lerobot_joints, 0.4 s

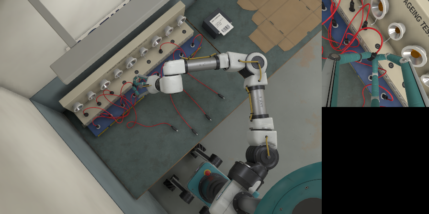R joints 105 51 -87 100 -106 61 -57, 718 -125 163, 61 24 -76, 36 -93 0, 4, tips 0 -17 197, 1 2 198, -5 2 200. Torso joints 230. Base. Camera 381 68 1525, 12 -13 -98, -76 -64 0
{"j1.pos": 104.8, "j2.pos": 50.9, "j3.pos": -86.9, "j4.pos": 100.4, "j5.pos": -105.9, "j6.pos": 61.5, "j7.pos": -57.3, "grip.pos": 2, "thumb_x.pos": 0.0, "thumb_y.pos": -17.0, "thumb_z.pos": 196.7, "index_x.pos": 1.4, "index_y.pos": 2.3, "index_z.pos": 198.0, "middle_x.pos": -4.5, "middle_y.pos": 1.8, "middle_z.pos": 199.6, "t1.pos": 230.0, "forward.pos": 0.0, "left.pos": 0.0, "turn_left.pos": 0.0}

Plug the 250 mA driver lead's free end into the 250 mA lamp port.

{"j1.pos": 96.3, "j2.pos": 51.7, "j3.pos": -85.9, "j4.pos": 100.1, "j5.pos": -125.4, "j6.pos": 42.6, "j7.pos": -49.2, "grip.pos": 44, "thumb_x.pos": 0.0, "thumb_y.pos": 22.7, "thumb_z.pos": 177.9, "index_x.pos": -48.5, "index_y.pos": -27.8, "index_z.pos": 158.1, "middle_x.pos": 49.4, "middle_y.pos": -28.3, "middle_z.pos": 156.6, "t1.pos": 231.4, "forward.pos": 0.0, "left.pos": 0.0, "turn_left.pos": 0.0}
